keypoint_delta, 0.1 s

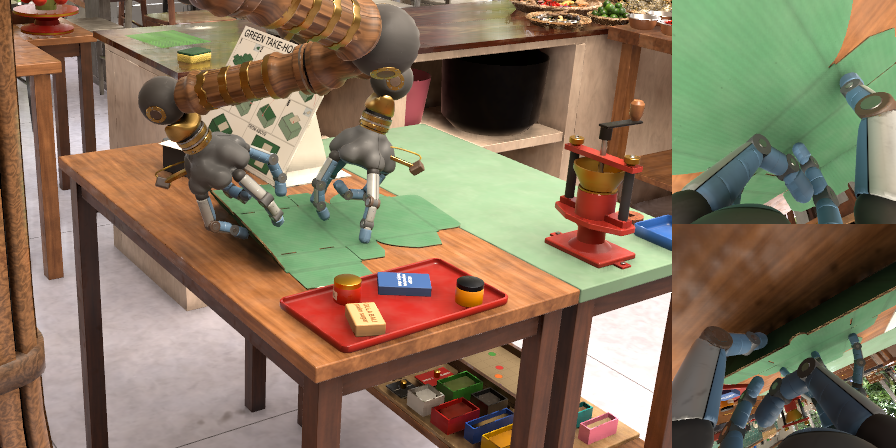R -118 663 1711, 55 79 25, 59 -59 55, 85, tips 0 -45 179, -26 0 113, 0 60 179, -60 0 179. L 36 706 1824, -31 94 -15, 42 0 -91, 195, tips 0 110 179, -26 0 114, -2 -110 179, -32 0 179. Base. Camera 724, 1 37 93, 100 -4 0

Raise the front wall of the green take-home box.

R511504505498500500495508496t500501500i500500501m500501500r499500500 L501511499499501502500498503t500500500i500500501m501501500r500500500
